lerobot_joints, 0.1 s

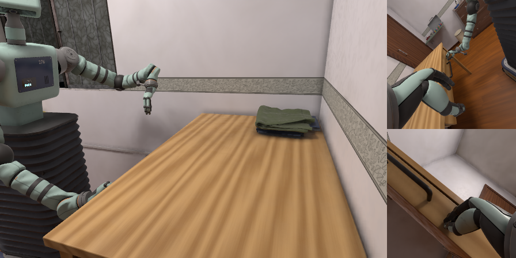R joints 22 12 -14 46 3 62 -19, 573 -232 696, 95 10 -31, 31 3 95, 0, tips 12 35 103, 18 42 105, 4 40 103. L joints 41 52 -21 97 117 -96 -18, 495 225 875, 1 -1 -100, -18 98 -1, 44, tips 12 -11 104, 17 -68 105, 3 -67 105. Torso joints 215. Base. Camera 971 -878 1160, -21 93 -31, 98 21 -4
{"right_j1.pos": 21.7, "right_j2.pos": 12.0, "right_j3.pos": -13.6, "right_j4.pos": 45.9, "right_j5.pos": 2.8, "right_j6.pos": 62.4, "right_j7.pos": -18.9, "right_grip.pos": 0, "right_thumb_x.pos": 12.2, "right_thumb_y.pos": 34.7, "right_thumb_z.pos": 103.5, "right_index_x.pos": 18.3, "right_index_y.pos": 41.7, "right_index_z.pos": 104.8, "right_middle_x.pos": 3.7, "right_middle_y.pos": 39.8, "right_middle_z.pos": 102.7, "left_j1.pos": 41.2, "left_j2.pos": 52.0, "left_j3.pos": -20.6, "left_j4.pos": 96.8, "left_j5.pos": 117.3, "left_j6.pos": -96.3, "left_j7.pos": -17.9, "left_grip.pos": 55, "left_thumb_x.pos": 12.1, "left_thumb_y.pos": -10.9, "left_thumb_z.pos": 104.3, "left_index_x.pos": 17.5, "left_index_y.pos": -67.8, "left_index_z.pos": 105.2, "left_middle_x.pos": 3.4, "left_middle_y.pos": -67.3, "left_middle_z.pos": 105.3, "t1.pos": 215.0, "forward.pos": 0.0, "left.pos": 0.0, "turn_left.pos": 0.0}

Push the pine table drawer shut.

{"right_j1.pos": 22.8, "right_j2.pos": 12.0, "right_j3.pos": -13.6, "right_j4.pos": 44.1, "right_j5.pos": 2.7, "right_j6.pos": 63.0, "right_j7.pos": -18.7, "right_grip.pos": 0, "right_thumb_x.pos": 12.5, "right_thumb_y.pos": 37.7, "right_thumb_z.pos": 102.5, "right_index_x.pos": 17.9, "right_index_y.pos": 41.1, "right_index_z.pos": 105.0, "right_middle_x.pos": 3.0, "right_middle_y.pos": 43.1, "right_middle_z.pos": 104.4, "left_j1.pos": 41.3, "left_j2.pos": 51.9, "left_j3.pos": -20.7, "left_j4.pos": 96.6, "left_j5.pos": 117.2, "left_j6.pos": -96.3, "left_j7.pos": -17.9, "left_grip.pos": 55, "left_thumb_x.pos": 12.2, "left_thumb_y.pos": -11.2, "left_thumb_z.pos": 104.3, "left_index_x.pos": 17.4, "left_index_y.pos": -67.4, "left_index_z.pos": 105.2, "left_middle_x.pos": 3.5, "left_middle_y.pos": -67.0, "left_middle_z.pos": 105.3, "t1.pos": 215.0, "forward.pos": -0.1, "left.pos": 0.0, "turn_left.pos": 0.0}
